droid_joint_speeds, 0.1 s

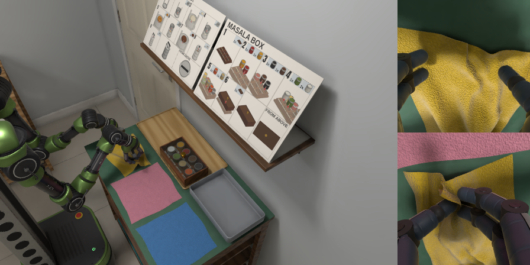R joints -15 9 121 -12 -93 -165, 514 -127 52, -3 0 -100, -100 7 3, 0, tips 0 -15 143, 12 2 143, -12 -3 145. L joints -27 5 123 -20 -87 -157, 491 59 41, 8 0 -100, 100 4 8, 80, tips 0 49 146, 12 -48 147, -12 -49 147. Torso joints 509. Base. Camera 228 -1177 1343, 38 58 -72, 84 -55 0

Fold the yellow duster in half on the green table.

[0.00, 0.00, 0.00, 0.00, 0.00, 0.00, 1.00, 0.000, 0.000, 0.000, 0.000, 0.000, 0.000, 0.000, 0.000, 0.000, 0.08, 0.14, -0.17, 0.09, 0.03, -0.03, 0.49, 0.000, 0.010, 0.000, 0.000, -0.016, 0.000, 0.000, -0.015, 0.000, 0.000, 0.000, 0.000, 0.00]
